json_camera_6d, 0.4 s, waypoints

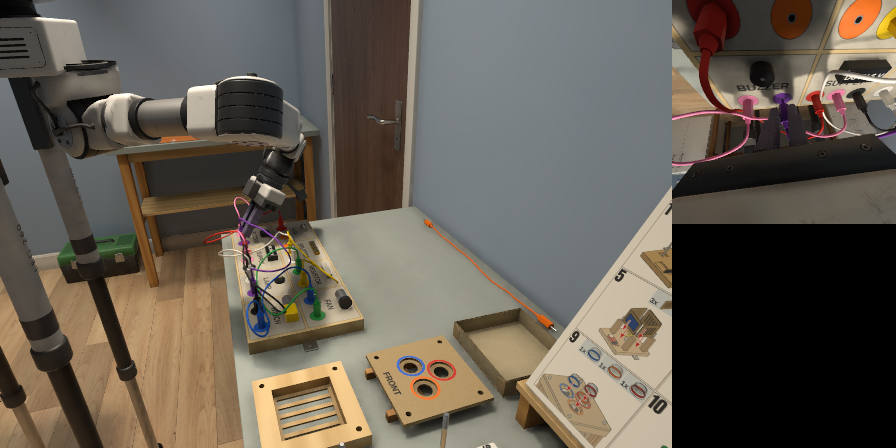R -213 15 987, -47 88 7, 53 34 -78, 12. Base. Camera 1285, -3 -90 -43
{"arm": {"position": [-0.213, 0.015, 0.987], "rotation": [0.709, 0.324, 0.626, 0.528, 0.345, -0.776], "gripper": 0.012}, "base": [0.000, 0.000, 0.000]}

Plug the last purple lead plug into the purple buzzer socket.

{"arm": {"position": [-0.213, 0.026, 0.993], "rotation": [0.710, 0.323, 0.626, 0.527, 0.346, -0.776], "gripper": 0.000}, "base": [0.000, 0.000, 0.000]}
